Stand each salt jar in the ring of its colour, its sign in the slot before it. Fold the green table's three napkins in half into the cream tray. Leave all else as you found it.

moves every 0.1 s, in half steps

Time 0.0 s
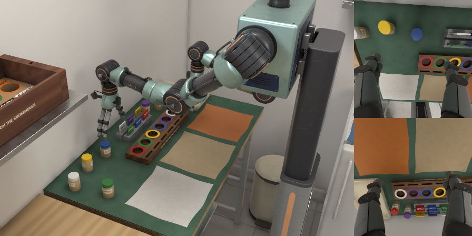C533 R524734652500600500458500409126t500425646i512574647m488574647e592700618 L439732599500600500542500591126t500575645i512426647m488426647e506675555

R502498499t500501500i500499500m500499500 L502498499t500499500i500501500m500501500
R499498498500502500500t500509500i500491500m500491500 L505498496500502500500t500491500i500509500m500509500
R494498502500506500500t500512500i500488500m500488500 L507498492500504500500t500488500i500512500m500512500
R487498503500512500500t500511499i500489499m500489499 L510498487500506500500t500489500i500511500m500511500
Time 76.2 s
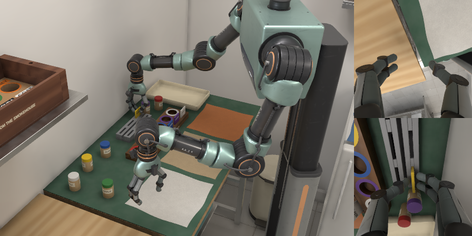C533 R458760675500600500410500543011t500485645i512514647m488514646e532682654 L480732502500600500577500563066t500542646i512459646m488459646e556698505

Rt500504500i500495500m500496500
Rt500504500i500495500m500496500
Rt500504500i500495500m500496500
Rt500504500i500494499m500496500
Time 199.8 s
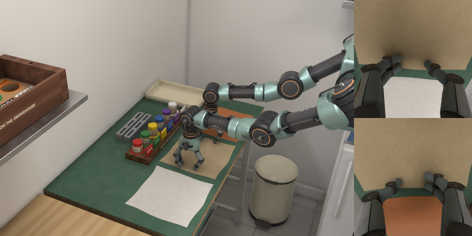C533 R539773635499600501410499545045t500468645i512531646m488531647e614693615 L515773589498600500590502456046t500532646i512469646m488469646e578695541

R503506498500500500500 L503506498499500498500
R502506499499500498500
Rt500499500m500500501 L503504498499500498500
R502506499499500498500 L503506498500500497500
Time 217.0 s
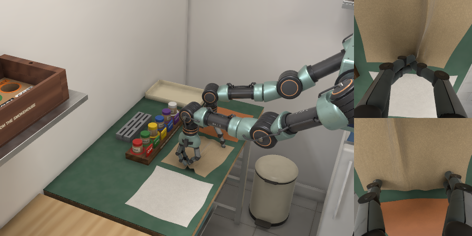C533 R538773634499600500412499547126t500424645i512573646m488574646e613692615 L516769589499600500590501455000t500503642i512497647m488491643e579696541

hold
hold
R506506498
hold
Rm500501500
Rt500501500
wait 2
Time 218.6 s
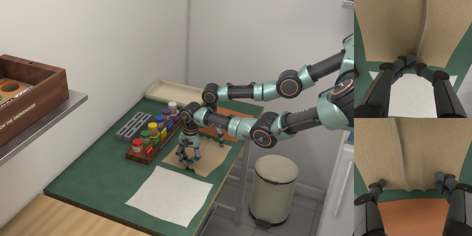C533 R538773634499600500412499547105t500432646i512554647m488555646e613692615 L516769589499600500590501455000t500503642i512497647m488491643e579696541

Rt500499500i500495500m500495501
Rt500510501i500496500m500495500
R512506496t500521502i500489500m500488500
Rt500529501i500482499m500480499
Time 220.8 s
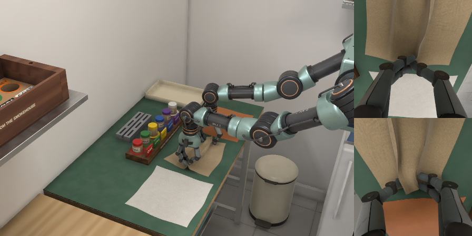C533 R538773634499600500412499547033t500468645i512519646m488518646e613693615 L516769589499600500590501455000t500503642i512497647m488491643e579696541

hold
hold
R504506499
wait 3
Rt500499500
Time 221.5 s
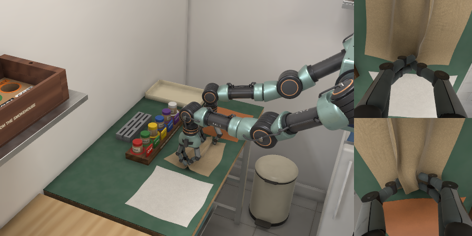C533 R538773634499600500412499547033t500468645i512519646m488518646e613692615 L516769588499600500590501455000t500503642i512497647m488491643e579696541

R506504498t500496500i500506501m500506501
R506502498t500488501i500519502m500520502
Rt500481500i500530501m500530501
Rt500482500i500531500m500531501
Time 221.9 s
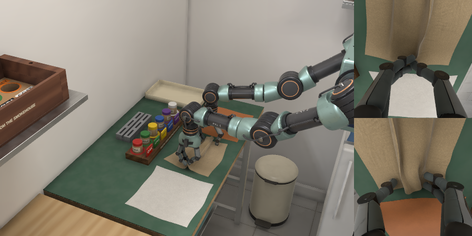C533 R538773633499600500412499547063t500454646i512535647m488534647e614693615 L516769588499600500590501455000t500503642i512497647m488491643e579696541

R503504500t500487500i500528499m500530499
R501506502t500495500i500522498m500525498
Ri500511498m500522497
Ri500499500m500513498
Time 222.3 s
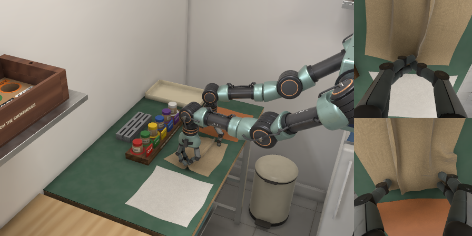C533 R538773634499600500412499547097t500446645i512559645m488561645e613693615 L515769589499600500590501455000t500503642i512497647m488491643e579696541

Rt500501500i500494501m500497501
R506502498t500504500i500497501m500496502
Rt500508500i500496501m500492502
R504500499t500515500i500491501m500489501
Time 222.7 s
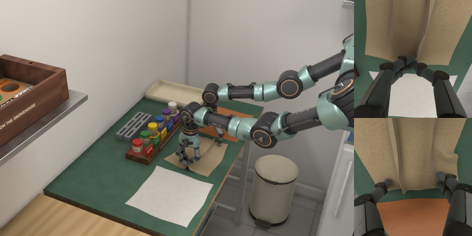C533 R538773633499600500412500547094t500446645i512556646m488559646e613693615 L516769588499600500590501455000t500503642i512497647m488491643e579696541

Rt500522499i500485501m500483501
R504502499t500524498i500483501m500482501
Rt500515498i500489500m500488500
Rt500503500i500495500m500494500
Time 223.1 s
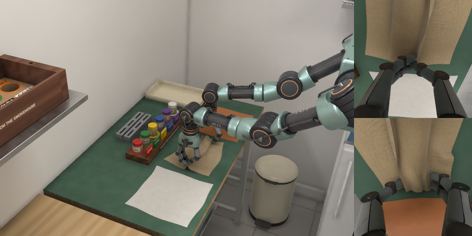C533 R537773634498600500412498547055t500471644i512542647m488544647e613693615 L515769589499600500590501455000t500503642i512497647m488491643e579696541

Rt500505500i500489499m500489499
Rt500502500i500492499m500491499
Rt500501500m500493499
Rt500500501i500495500m500495500
Ri500496500m500497500
Rt500499501i500497500
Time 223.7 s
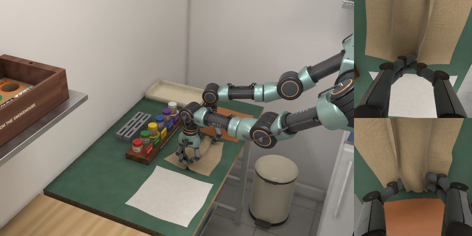C533 R538773634498600500412498547047t500472645i512537647m488537646e614693615 L516769589499600500590501455000t500503642i512497647m488491643e579696541

Ri500497500
Rt500499500
hold
hold
Rm500499500
Ri500498500
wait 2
R506498498t500497501i500499500m500500501
Rt500489502i500506501m500506501
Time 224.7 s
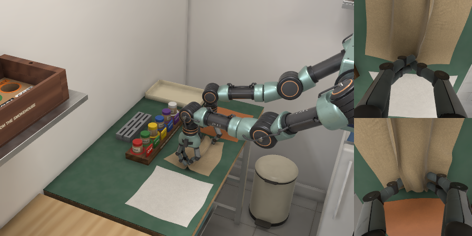C533 R538773634499600500412499547049t500470645i512536647m488537647e614693615 L515769589499600500590501455000t500503642i512497647m488491643e579696541

R508496497t500477501i500515500m500515500
R506494498t500475500i500519500m500518500
Rt500478498m500516499
Rt500485498m500508499
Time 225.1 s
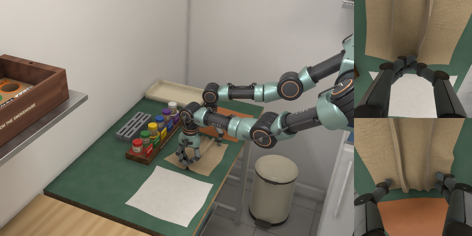C533 R538772633499600500412499547094t500444645i512555647m488555647e614694614 L515769589499600500590501455000t500503642i512497647m488491643e579696541

Rt500495499
R504496499t500501500m500500501
Rm500499501
Rm500499500
hold
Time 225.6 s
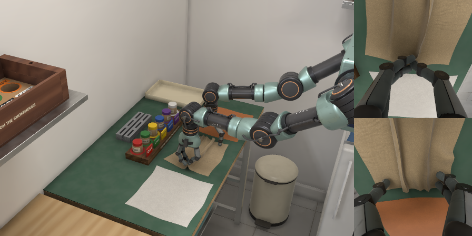C533 R538772634499600500412499547096t500443645i512556647m488556647e614694614 L515769589499600500590501455000t500503642i512497647m488491643e579696541

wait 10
Rt500505500i500496499m500495500
R506498498
R508498497i500495500m500495500
R508498497t500503500i500494500m500495500
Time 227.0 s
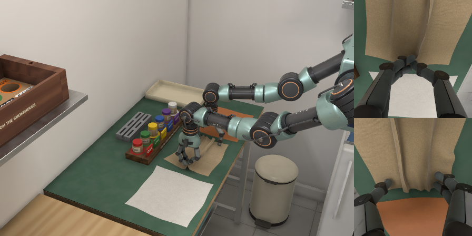C533 R539772633499600500412499547087t500447645i512552646m488551646e615695614 L515769589499600500590501455000t500503642i512497647m488491643e579696541

Ri500494500m500495500
Rt500502500i500495500m500495500
Rt500503500i500494500m500495500
Rt500504500i500494500m500495500
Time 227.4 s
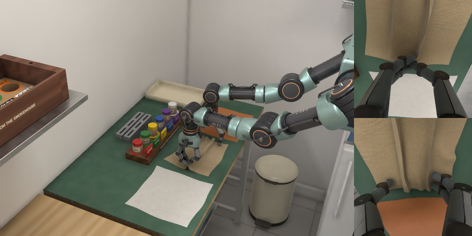C533 R539772633499600500412499547080t500449645i512546646m488546646e615695614 L515769589499600500590501455000t500503642i512497647m488491643e579696541

Rt500504500i500495500m500495500
Rt500504500i500495500m500495500
Rt500504500i500495500m500495500
Rt500504500i500495500m500495500
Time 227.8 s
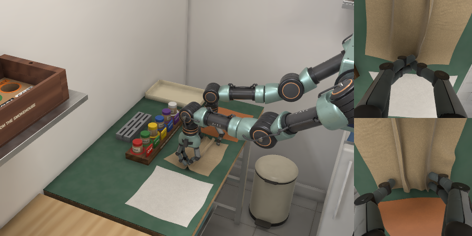C533 R539772633499600500412499547068t500454645i512539646m488540646e615695614 L515769589499600500590501455000t500503642i512497647m488491643e579696541

Rt500505500i500495500m500495500
Rt500505500i500495500m500495500
Rt500505500i500495500m500495500
Rt500505500i500495500m500495500
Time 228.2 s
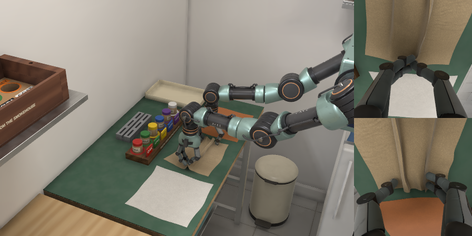C533 R539772633499600500412499547056t500460645i512533646m488534646e615695614 L515769589499600500590501455000t500503642i512497647m488491643e579696541

Rt500505500i500495500m500495500
Rt500505500i500495500m500495500
Rt500505500i500495500m500495500
Rt500504500i500495500m500495500
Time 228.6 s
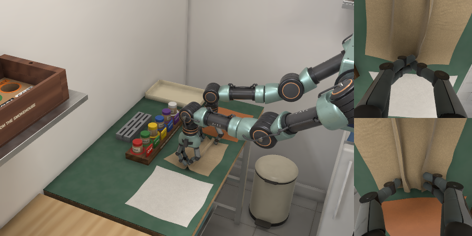C533 R539772633499600500412499547046t500465645i512528646m488529647e615695614 L515769589499600500590501455000t500503642i512497647m488491643e579696541

Rt500504500i500495500m500495500
Rt500504500i500495500m500495500
Rt500504500i500495500m500495500
Rt500504500i500495500m500495500
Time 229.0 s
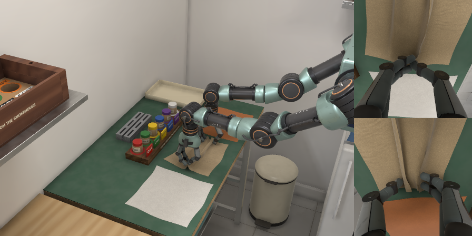C533 R539772633499600500412499547034t500471645i512522646m488523646e615695614 L515769589499600500590501455000t500503642i512497647m488491643e579696541

Rt500504500i500495500m500495500
Rt500504500i500495500m500495500
Rt500504500i500495500m500495500
Rt500504500i500495500m500495500
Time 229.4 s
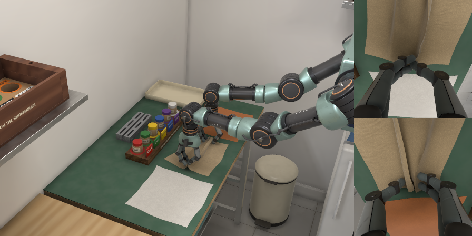C533 R539772633499600500412499547025t500475645i512517647m488518647e615695614 L515769589499600500590501455000t500503642i512497647m488491643e579696541

Rt500504500i500495500m500495500
Rt500504500i500495500m500495500
Rt500504500i500495500m500495500
Rt500504500i500495500m500495500
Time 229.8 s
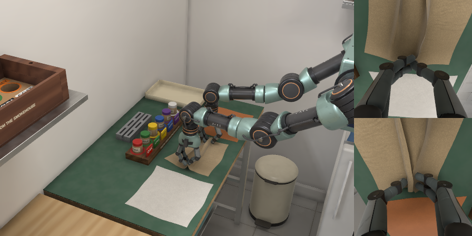C533 R539772633499600500412499547014t500480645i512511647m488511647e615695614 L515769589499600500590501455000t500503642i512497647m488491643e579696541

Rt500504500i500495500m500495500
Rt500504501i500495500m500495500
Rt500504501i500494500m500495500
Rt500505500i500494500m500494500
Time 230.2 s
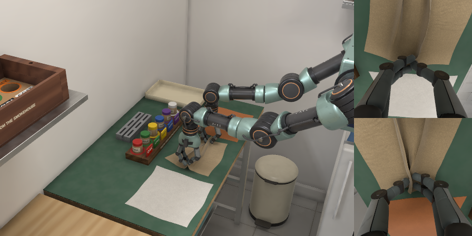C533 R539772633499600500412499547004t500485646i512506647m488506647e615695614 L515769589499600500590501455000t500503642i512497647m488491643e579696541

Rt500506500i500494500m500494500
Rt500507499i500495499
Rt500506497i500494497m500494497
Rt500515493i500487494m500487494
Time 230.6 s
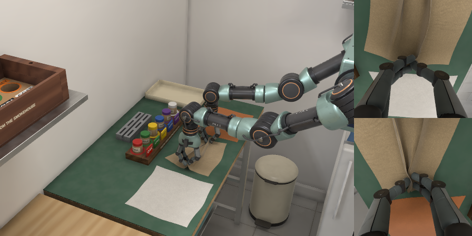C533 R539772633499600500412499547001t500486647i512504648m488505648e615695614 L516769589499600500590501455000t500503642i512497647m488491643e579696541

Rt500522489i500481490m500481490
Rt500524488i500480489m500480489
hold
R506500498500500497500t500515494i500489495m500489495
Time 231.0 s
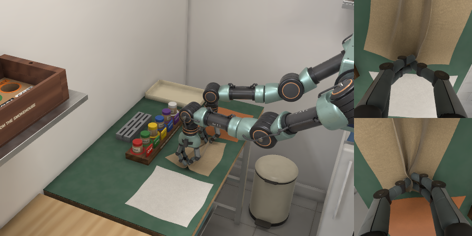C533 R539772633499600500412499547000t500487646i512504648m488504648e615695614 L515769589499600500590501455000t500503642i512497647m488491643e579696541

R506502498499500496500t500483506i500523506m500523506
Rt500448503i500556503m500557503
Rt500442500i500565499m500565499
Rt500449492i500565493m500565493
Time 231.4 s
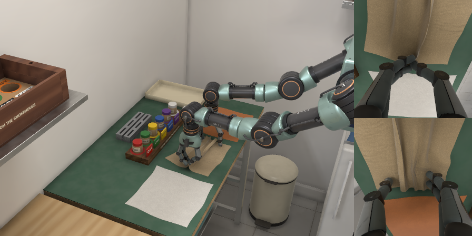C533 R539771633501600500412501547073t500446651i512536653m488537653e614693614 L516769588499600500589501455000t500503642i512497647m488491643e579696541

Rt500476493i500555484m500554484
Ri500532488m500523491
Rt500499499i500509495m500500499
Ri500492503m500490504
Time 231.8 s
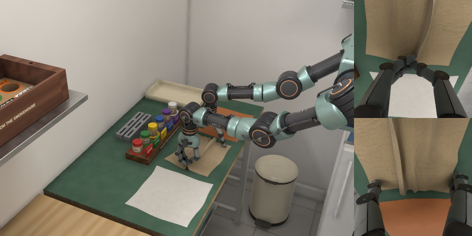C533 R539773634501600500412501547126t500424645i512585642m488581643e613693615 L515769589499600500590501455000t500503642i512497647m488491643e579696541

Rt500502501i500489505m500491504
Ri500492504
hold
hold
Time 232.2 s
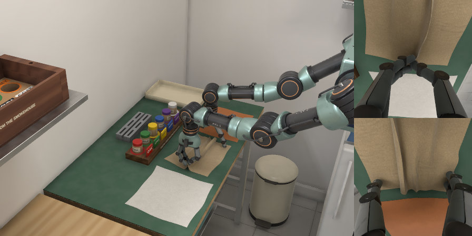C533 R539773633501600500412501547126t500425646i512575646m488575646e613693615 L516769589499600500590501455000t500503642i512497647m488491643e579696541

R503500500i500499501
hold
Ri500499500
hold
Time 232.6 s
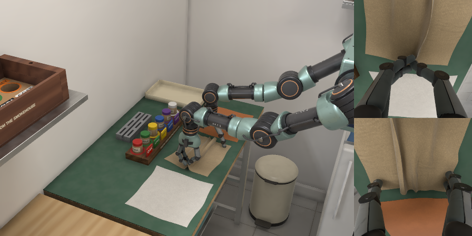C533 R539773633501600500412501547126t500425646i512575646m488574646e613693615 L516769589499600500590501455000t500503642i512497647m488491643e579696541

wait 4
Ri500499501
hold
Rm500499501
hold
hold
Rm500499500
hold
Ri500499500
hold
R504496499
hold
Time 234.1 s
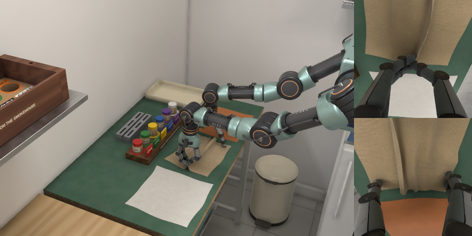C533 R539773633501600500412501547126t500425646i512574647m488574647e614693615 L515769589499600500590501455000t500503642i512497647m488491643e579696541

R504498499
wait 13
R504496499
hold
hold
Rm500500501
R503498498m500500501
Rm500500499
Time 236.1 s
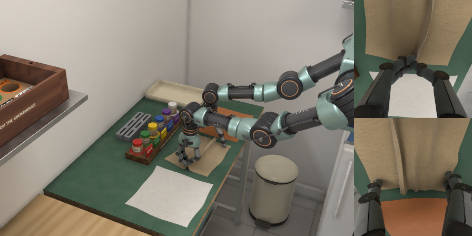C533 R539773633501600500412501547126t500425646i512574647m488574647e613693615 L515769589499600500590501455000t500503642i512497647m488491643e579696541

R502498499m500500499
R500498500
R497498502i500501500
R497498502i500501500
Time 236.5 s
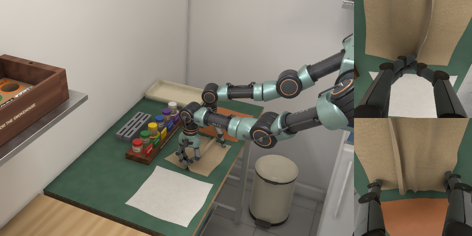C533 R538773633501600500412501547126t500425646i512573647m488573646e612691615 L516769589499600500590501455000t500503642i512497647m488491643e579696541

R497496502m500501500
R497496502
R497498502
R500498503
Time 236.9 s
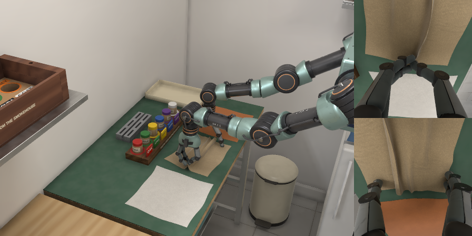C533 R536773634501600500412501547126t500425646i512574647m488574646e609686617 L516769589499600500590501455000t500503642i512497647m488491643e579696541

R501498502
R506496501501500502500
hold
R509496496501500504500
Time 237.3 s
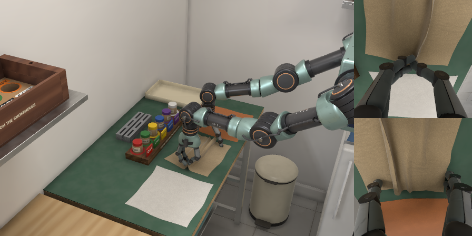C533 R536773635500600500412500547126t500425646i512574647m488574646e610687617 L515769589499600500590501455000t500503642i512497647m488491643e579696541

hold
R508498497
R504498499
hold
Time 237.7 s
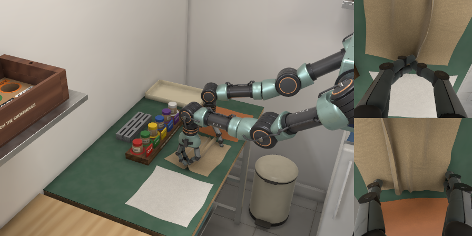C533 R536773634498600501412498547126t500426646i512574647m488574646e612690616 L516769589499600500590501455000t500503642i512497647m488491643e579696541

R504498499t500499499
R510498497
R512498496
R514498495
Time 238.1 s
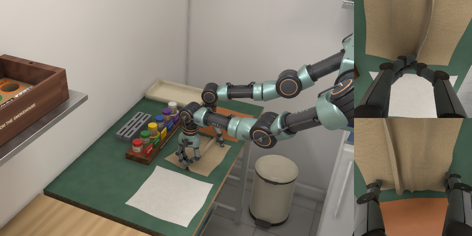C533 R537773634498600500412498547126t500425645i512574647m488574646e613692615 L515769589499600500590501455000t500503642i512497647m488491643e579696541

R512496496
R514498495
R512498496
R512500496
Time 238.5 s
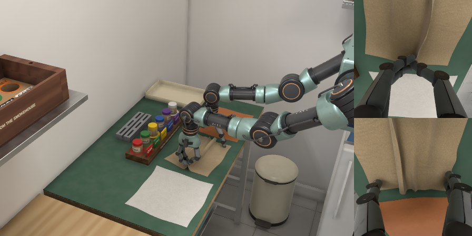C533 R539773634498600501412498547126t500425645i512574647m488574646e616696613 L516769589499600500590501455000t500503642i512497647m488491643e579696541

R512500496t500500501
R512500496
R515500496
R515500496
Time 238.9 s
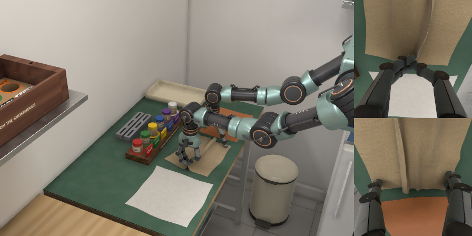C533 R540773633498600500412498547126t500425646i512574647m488574646e617698612 L516769589499600500590501455000t500503642i512497647m488491643e579696541

R514500495t500499499
R512500496
R512500496
R512500496t500498499
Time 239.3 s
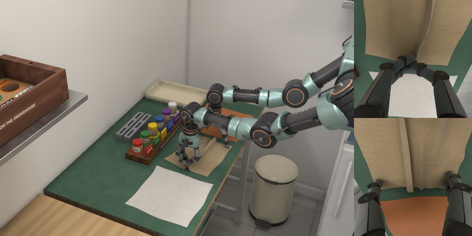C533 R542773633498600500412498547126t500426646i512574647m488574646e619700611 L515769589499600500590501455000t500503642i512497647m488491643e579696541

R510500497t500498499
R506498498501500502500
hold
Rt500499500
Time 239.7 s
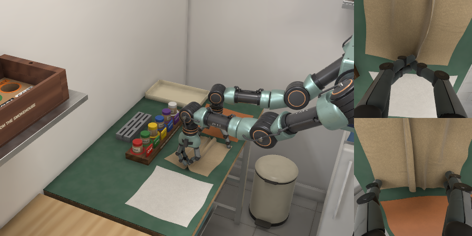C533 R544773632498600501412498547126t500424645i512574647m488574646e621702610 L515769589499600500590501455000t500503642i512497647m488491643e579696541

hold
R502500499500500500500
R502502499498500497500
R503502500498500497500t500501500
R503502500499500496500
